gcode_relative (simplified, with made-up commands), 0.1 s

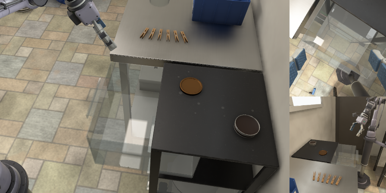R 472 136 1107, 40 -17 -90, -26 -96 7, 106. Camera 177 -449 1629, 37 50 -78, 81 -59 1

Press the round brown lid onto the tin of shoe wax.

G91 G1 X18.0 Y-13.1 Z-8.1 A0.4 B-1.0 C-0.2 S106.0
